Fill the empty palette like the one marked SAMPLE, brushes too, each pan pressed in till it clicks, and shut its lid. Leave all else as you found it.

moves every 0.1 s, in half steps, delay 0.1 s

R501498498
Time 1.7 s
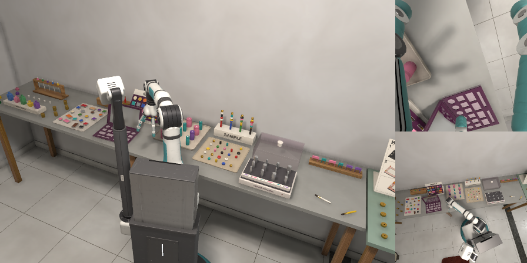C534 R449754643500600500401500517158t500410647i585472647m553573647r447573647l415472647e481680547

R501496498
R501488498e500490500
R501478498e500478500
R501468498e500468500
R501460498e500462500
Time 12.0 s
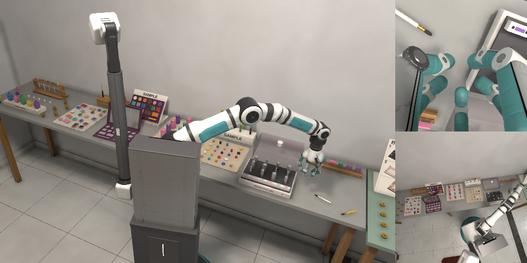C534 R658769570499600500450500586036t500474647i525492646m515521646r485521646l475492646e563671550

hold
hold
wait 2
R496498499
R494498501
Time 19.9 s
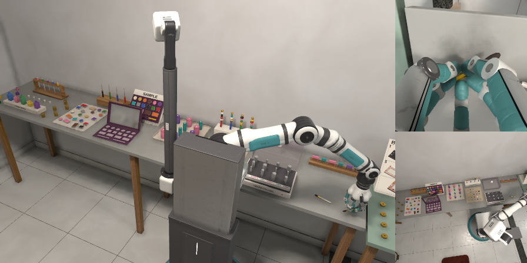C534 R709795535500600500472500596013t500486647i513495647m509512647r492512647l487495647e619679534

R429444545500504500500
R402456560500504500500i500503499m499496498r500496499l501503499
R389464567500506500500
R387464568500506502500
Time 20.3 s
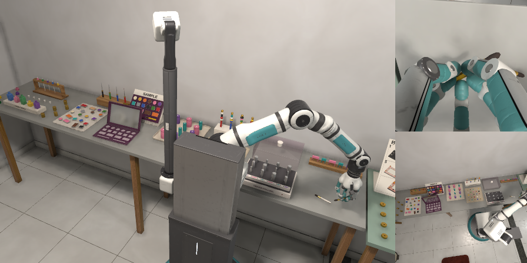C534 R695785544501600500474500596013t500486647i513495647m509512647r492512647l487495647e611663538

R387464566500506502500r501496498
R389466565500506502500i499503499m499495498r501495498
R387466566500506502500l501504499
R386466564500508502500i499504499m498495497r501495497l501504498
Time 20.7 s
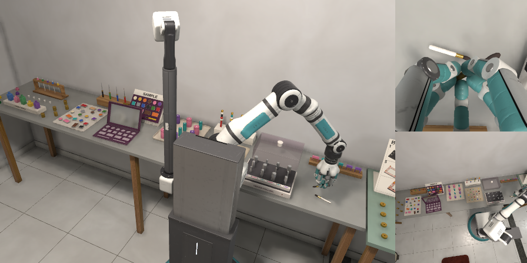C534 R671778559501600500478500598013t500486647i513495647m509512647r492512648l487495647e597646544

R386466562500508502500
R386472562500508502500
R384482563500508502500m498494497
R382490563500508502500r501494497
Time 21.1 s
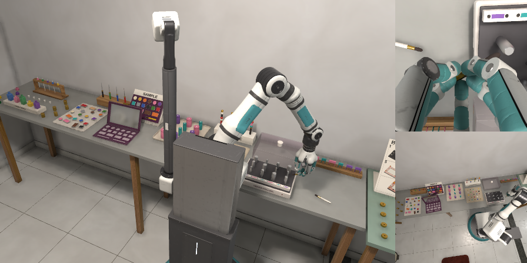C534 R647771573501600500484501599013t500486647i513495647m508512647r492512647l487495646e580635548

R381494561502508501500l502504499
R383496561502508501500l502505499
R381498559500508502500i498505499m498493497
R381500559500508502500r501493497
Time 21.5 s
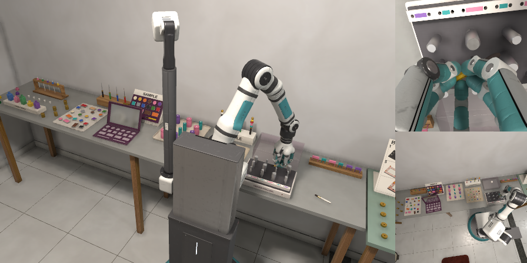C534 R621770587501600500490500600013t500486647i513495647m508512647r492512647l487495647e566629551

R380502557500510502500i498505498
R380506557500510502500r501493496
R380508555502508501500m498493496
R380508555502508501500i498506498l502506498
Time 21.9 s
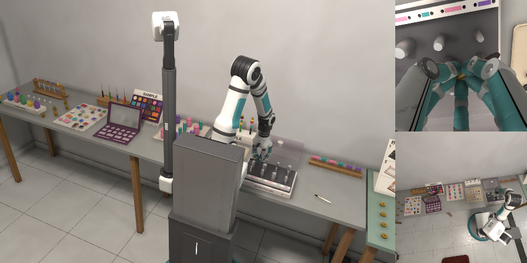C534 R595770599501600499497501600012t500486647i513495647m508512647r492512647l487495647e555626554

R379508553500510502500m498492496r501492496
R379510553500510502500
R378510554502510501500
R377510552503510503500i498507498
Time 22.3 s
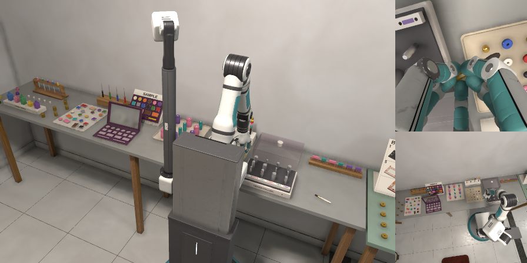C534 R566773612501600499505501600012t500486647i513495647m508512647r492512647l487495647e545626559

R377508550501510504500r502492497l502507498
R377508550500508502500
R377508550500508502500m499491496r502491497
R376510548501510504500r502491496
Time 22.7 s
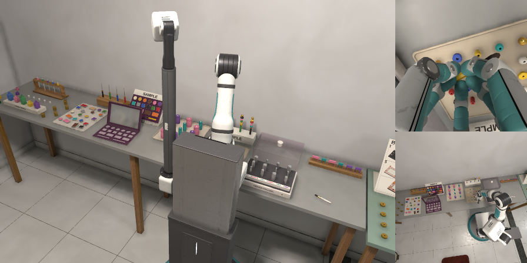C534 R542775622501600500511500599012t500486647i513495647m508512647r492512647l487495647e538628565

R376508546501510504500l502508498
R374508547500508502500i498508498
R374508547500508502500i498508497
R373510545500508502500m499490495r502491495
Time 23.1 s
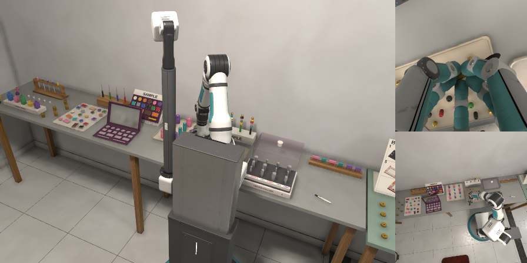C534 R515777632501600499518500598012t500486647i513495647m508512647r492512647l487495647e527632573

R373508543500508502500l501508497
R372508541502508501500r502490495
R374508538502508501500
R374508538500506502500i498509498r502490495l502509498
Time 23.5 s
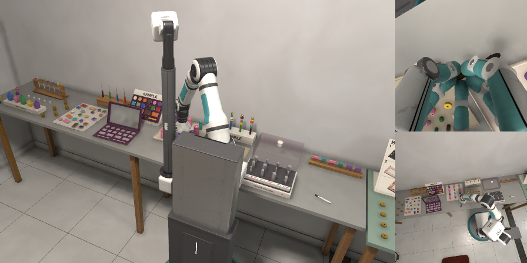C534 R488779641501600500524500597012t500486647i513495646m508512647r492512647l487495646e515639580

R372508539500506502500
R371510537500506502500m499489495
R372508533500506502500
R374508532500506502500r502489494
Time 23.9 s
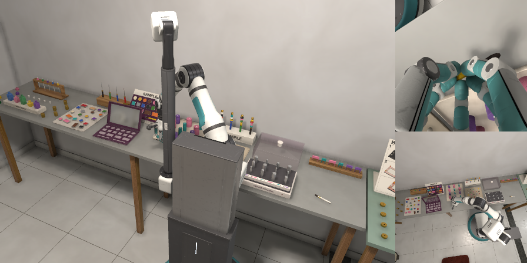C534 R460781650501600499529500596012t500486647i513495647m508512647r492512647l487495647e501650586

R374508530500506502500i498510497l501510497
R377508529502506501500
R390506524
R408504519500502502500m498488494
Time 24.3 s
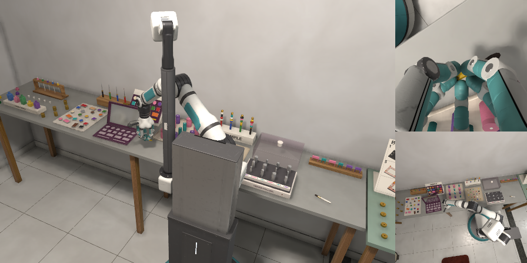C534 R432783657501600499533500594012t500486647i513495647m508512647r492512647l487495647e487666591

R431502513
R455502509r502488494
R478500503
Ri498511497l501511498
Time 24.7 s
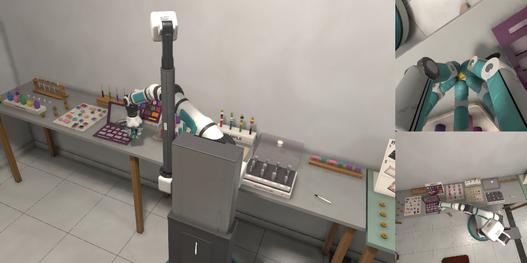C534 R416785661501600499534500594012t500486647i513495647m508512647r492512647l487495646e480679593

Rm498487494
Rr502488493
Rl501511497
Rr502487493
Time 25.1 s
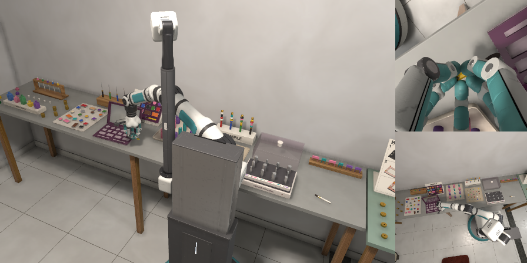C534 R415785661501600500534500594012t500486647i513495647m508512647r492512647l487495647e479680593

R503496497
R505498497i498512496m498487493l501512497
hold
Rm498486493
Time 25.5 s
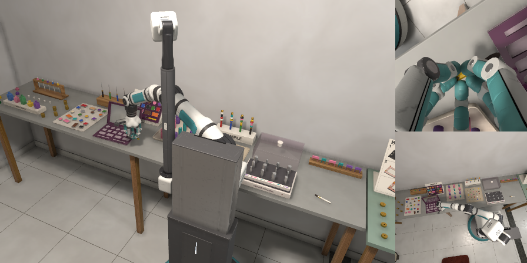C534 R416785661500600500534500594012t500486647i513495647m508512647r492512647l487495646e479680593

Rr502486493
hold
B500504500
Ri498513497 B500513499
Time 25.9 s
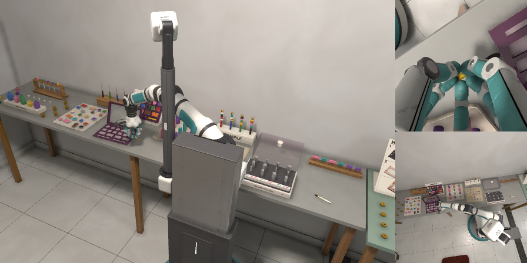C534 R416785661500600500534500594012t500486647i513495647m508512647r492512647l487495646e479680593

Rl501513498 B500525499
Rr502485493 B499535498
Ri498513496m498485492r502485492l501513497 B499541498
B500543498
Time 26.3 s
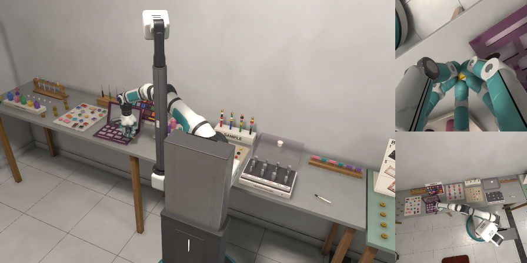C534 R405785666501600500535500594012t500486647i513495647m508512647r492512647l487495647e471681597

B500541498
R506494499i498514496r502484492 B500534498
B499525499
B500513500
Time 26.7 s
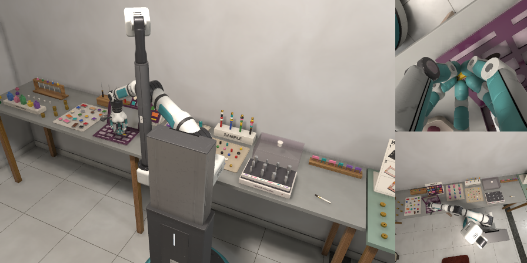C534 R391785673501600499535500594012t500486647i513495647m508512647r492512647l487495647e456680604

Rm498484492l501514497
hold
Rr502483491l501514496
Ri498515496
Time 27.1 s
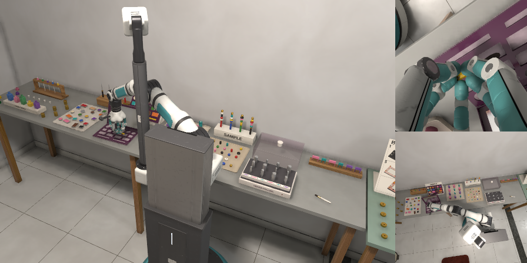C534 R390784674500600500535500594012t500486647i513495647m508512647r492512647l487495647e453679605

hold
hold
Rm499483491
hold
Rr503482491
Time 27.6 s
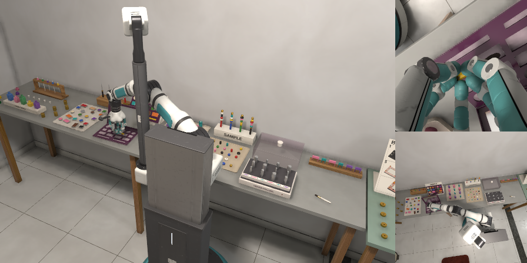C534 R389785674500600500535500594012t500486647i513495647m508512647r492512647l487495647e453680605

hold
R501504498i498516495r503482490l502515496
R501514498
R503530497m499482490
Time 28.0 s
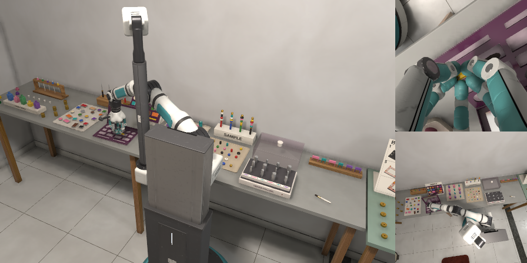C534 R390786674501600500535500594012t500486647i513495647m508512647r492512647l487495647e452680605

R504544499
R504548499r503481489
R503544497500502502500
R501532498l501516496
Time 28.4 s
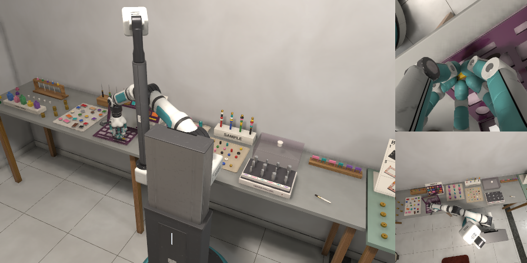C534 R390795674501600499535500594012t500486647i513495647m508512647r492512647l487495647e451685607

R501520498i498517495
R501510498m498481490
R501506498
R501502498
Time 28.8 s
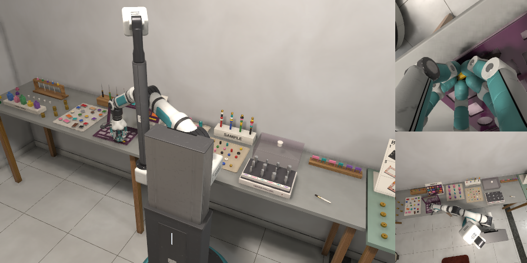C534 R390800674500600500536500593012t500486647i513495647m508512647r492512647l487495647e451689608

hold
Rr503480488
Ri498518495
Rm498480489l501517496
R501498498t500496500i501517496m501483490r500483489l497516496
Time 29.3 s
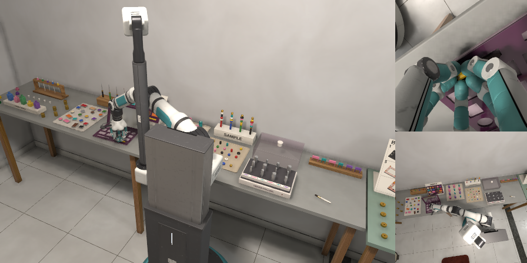C534 R390800674500600500536500593012t500486647i513495647m508512647r492512647l487495647e451689608

Rt500493500i506515495m503487490r497487489l493514496
Rt500490500i511514496m506491491r494490490l488513496
Rt500491500i514513496m508494492r493493491l485512497
Ri513512497m508494493r493494493l486511497
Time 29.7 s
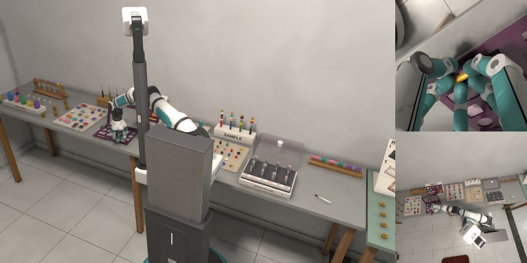C534 R390800674500600500536500593022t500479647i518496645m511514644r489514644l481495645e451689608

Ri510510497m507494495r494494495l490510497
Ri507510498m505495498r496495498l493510498
Ri504511498m503494499r498504505l496505500
Ri501510499m502493499r499509508l499502501
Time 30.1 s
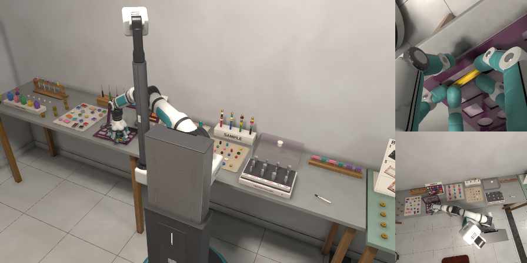C534 R390800674500600500536500593032t500474647i531498645m520517643r483509639l468504643e451689608

R501496498i498508499m498494500r502511507l502499502
R501488498i495503499m498497500l506492502
R501476498t500504499i494491500m498506502r504502500l505486501
R501462498t500505497i492488499m496506501r505497497l507489499
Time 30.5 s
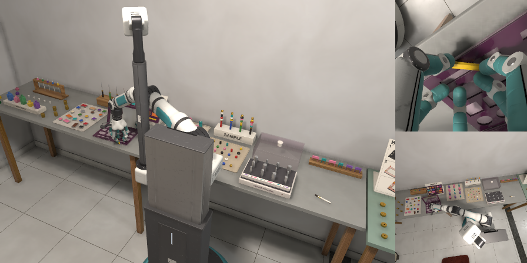C534 R390799674500600500536500593033t500474647i531505645m518513643r484520646l470501645e451688607

R501448498t500499500i496492502m498507504r500501500l504494501
R501446498i497494502m499504503r499502501
R503454497i499497502
R501472498
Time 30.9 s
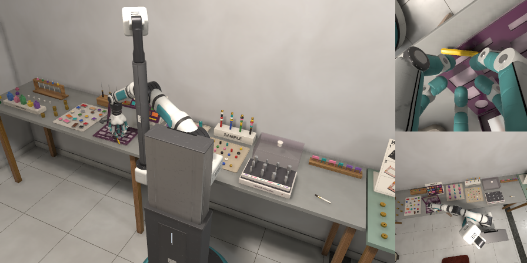C534 R390789674500600500536500593035t500475646i526493646m516521646r485520646l475492646e452682606

R501486498
hold
hold
R501500498
R503510497
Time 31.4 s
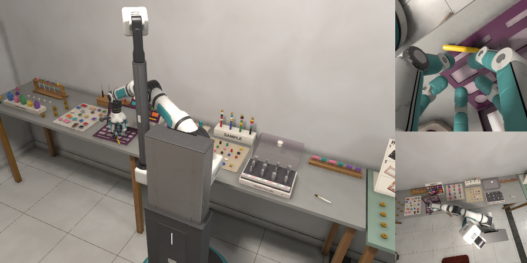C534 R390787674500600500536500593036t500474647i525492647m516521647r485521646l475492647e453680606

R505524497
R507542496
R507550494502500500500
R507542494
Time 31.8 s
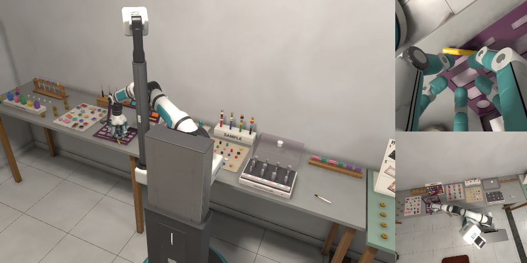C534 R391792674500600500536500593036t500474647i525492647m516521647r485521646l475492647e452683606

R505524497
R503508497
hold
hold
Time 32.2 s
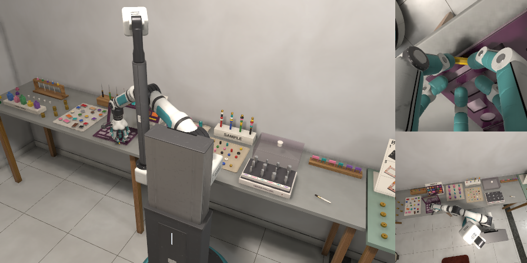C534 R392799673500600500536500593036t500474647i525492647m516521647r485521646l475492647e452685607

hold
R501504498t500502500i498501500m499499500r501499500l502500500
R501508498t500505500i495502500m497496500r503496500l505501500
R501508498t500509500i492503500m495493500r505493500l508502500
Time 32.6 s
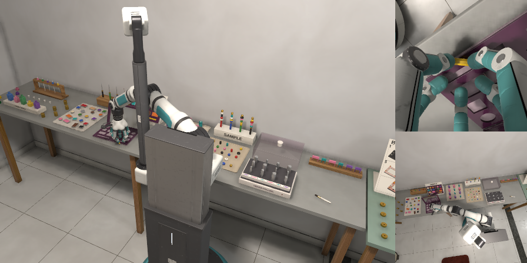C534 R392800673500600500536500593035t500475647i524492647m515521647r485521646l476492647e451686607

R502504500t500511500i490503500m493491500r506491500l510503500
R502502500t500503499i495501498m497496498r502497498l504501498
Rt500504497i494502496m496495496r503495496l506502496
Rr502498497
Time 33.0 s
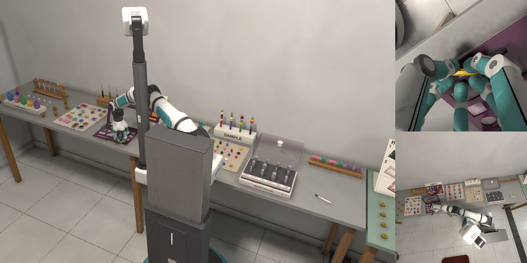C534 R392801673500600500536500593018t500483647i517494647m510515647r490513646l483495647e451687607

Rt500506498i493503498m498495499r503496499l507501499
Rl505499500
Rt500505499
R501496496m500496499
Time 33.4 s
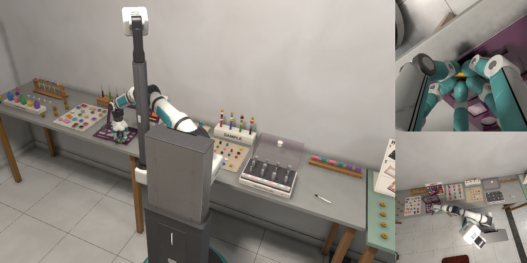C534 R392801674500600500536500593013t500485646i514495646m508512645r492511644l486497645e451687607

R501494498
R496494499m500495498r501498499l505498498
R488494503m499496498l504500498
hold
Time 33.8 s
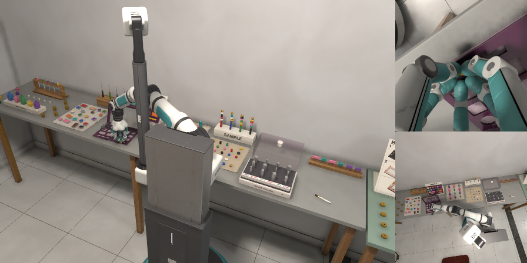C534 R391800674500600500536500593010t500487645i513495646m507512645r493510644l487497645e451687607

R498500499
hold
hold
hold
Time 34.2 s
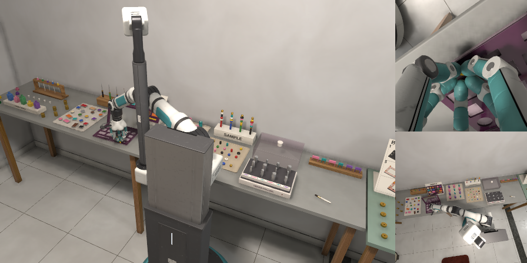C534 R390800674500600500536500593010t500487645i513495646m507512645r493510644l487497645e451689607

Rt500500499i497502498m500497499r501500500l503499499
Rt500495500i503500499m503502500r497504501l497497500
Rt500489501i509498500m507507501r493510502l491495501
Rt500488502i511497501m508509501r492511502l488495501
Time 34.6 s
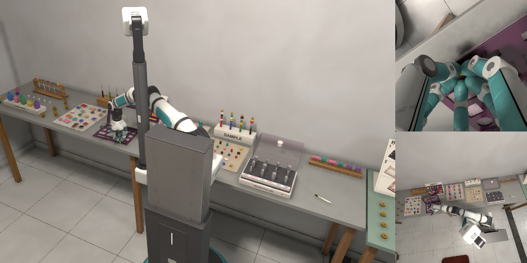C534 R390800674500600500536500593011t500486645i513495646m507512645r493510644l487497645e451689607

hold
Rm504505501
hold
hold
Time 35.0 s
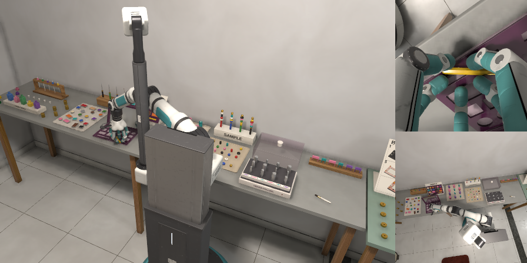C534 R390800674500600500536500593035t500474647i524492647m514520646r485520646l476492646e451689607

hold
R501496498
R501488498
R501478498
R501464498
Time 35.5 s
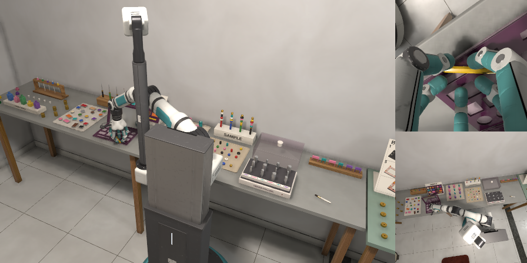C534 R390799674500600500536500593036t500474647i524492647m515521647r485521646l475492646e451688607

R501450498
R501444498
R503452497
R501470498
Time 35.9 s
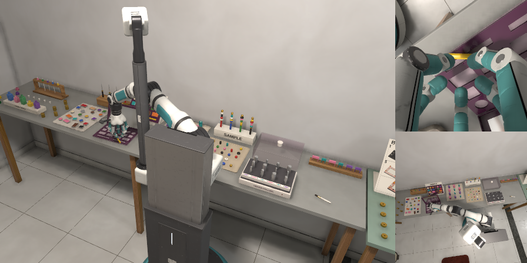C534 R390788674500600500536500593036t500474647i524492647m515521647r485521646l475492646e452681606

R500486498
R501496498
hold
hold
hold
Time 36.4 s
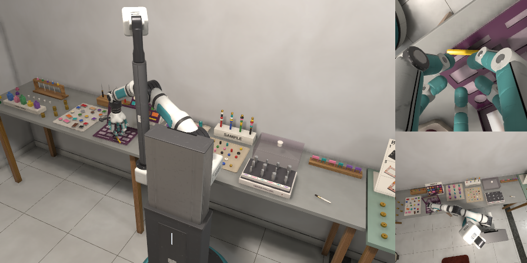C534 R390786674500600500536500593036t500474647i524492647m515521647r485521646l475492646e453680605

R517496494
R535496491
R557492488
R578492482
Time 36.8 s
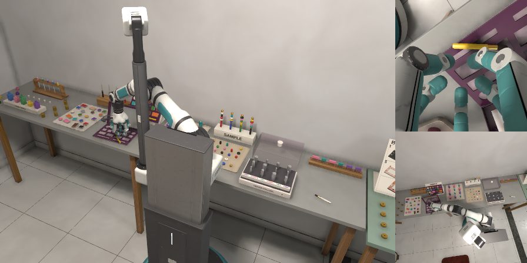C534 R395786673500600500536500593036t500474647i524492647m515521647r485521646l475492646e454676605

R601490476500502500500
R621490471500504500500
R628488469
R628488467500504498500
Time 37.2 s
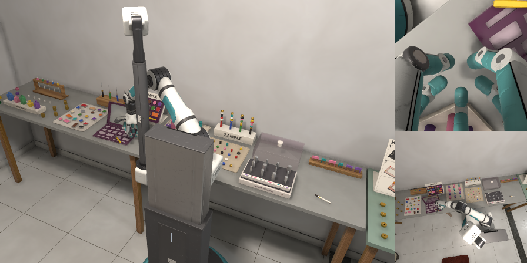C534 R418785668500600501538500593036t500474647i524492647m515521647r485521646l475492646e464661603

R627490466498504499500
R627490466498504499500
R627490466500504498500
R627490464500504498500
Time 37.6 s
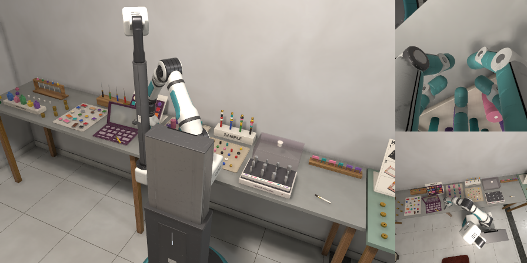C534 R445783661500600500540500592036t500474647i524492647m515521647r485521646l475492646e478648599

R626490462500504500500
R626488462500504500500
R626488460500506498500
R626490460500506498500
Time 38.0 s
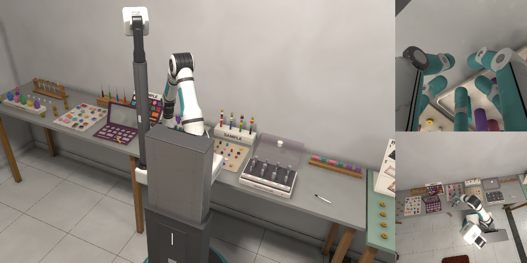C534 R476780652499600500544500590036t500474647i524492647m515521647r485521646l475492646e495637592

R625490458500504498500
R625490458500504498500
R625490458500506498500
R624488458500506498500
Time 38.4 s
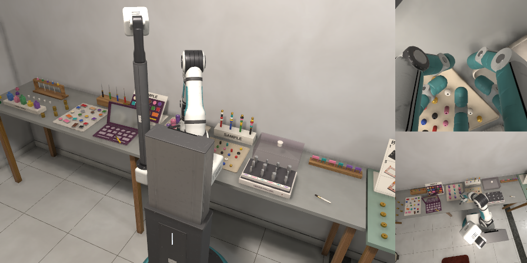C534 R500779644499600500546500589036t500474647i524492647m515521647r485521646l475492646e504633587

R623488454500506498500
R624490454500506498500
R624490454500506498500
R624490452500506498500
